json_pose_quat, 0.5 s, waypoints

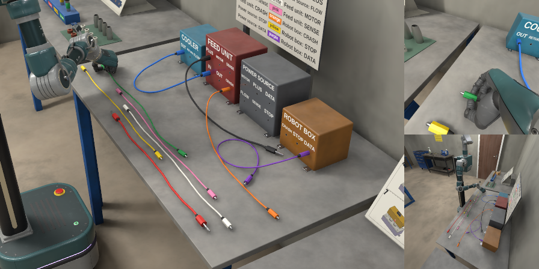R 373 60 -3, -2 43 -90, 100 2 -1, 3, tips 17 34 106, 18 59 108, 6 43 74, -10 40 66, -21 39 60. Base. Camera -222 -1772 989, 40 72 -57, 87 -49 0
{"arm": {"position": [0.373, 0.060, -0.003], "rotation": [0.160, -0.682, -0.697, -0.150], "gripper": 0.003, "thumb": [0.017, 0.034, 0.106], "index": [0.018, 0.059, 0.108], "middle": [0.006, 0.043, 0.074], "ring": [-0.010, 0.040, 0.066], "little": [-0.021, 0.039, 0.060]}, "base": [0.000, 0.000, 0.000]}

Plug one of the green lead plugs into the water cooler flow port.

{"arm": {"position": [0.373, 0.061, -0.004], "gripper": 0.000, "thumb": [0.020, 0.052, 0.096], "index": [0.022, 0.041, 0.098], "middle": [0.007, 0.043, 0.069], "ring": [-0.010, 0.040, 0.060], "little": [-0.020, 0.040, 0.055]}, "base": [0.000, 0.000, 0.001]}
